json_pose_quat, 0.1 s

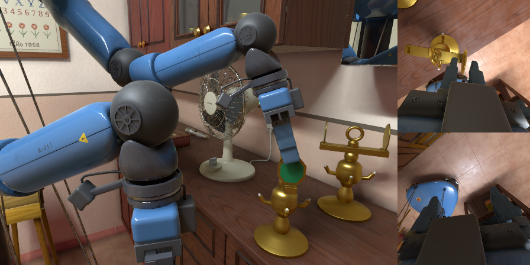R 384 -355 114, 8 -7 -99, 3 -100 7, 94. L 615 -197 231, 30 -15 -94, -31 -95 5, 25. Base. Camera 392 -633 389, 12 96 -25, 99 -12 0
{"right": {"position": [0.384, -0.355, 0.114], "rotation": [0.034, 0.999, 0.016, 0.037], "gripper": 0.094}, "left": {"position": [0.615, -0.197, 0.231], "rotation": [0.051, 0.973, -0.153, 0.164], "gripper": 0.025}, "base": [0.000, 0.000, 0.000]}

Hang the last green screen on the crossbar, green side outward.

{"right": {"position": [0.383, -0.355, 0.114]}, "left": {"position": [0.602, -0.171, 0.255], "rotation": [0.051, 0.978, -0.117, 0.167]}}
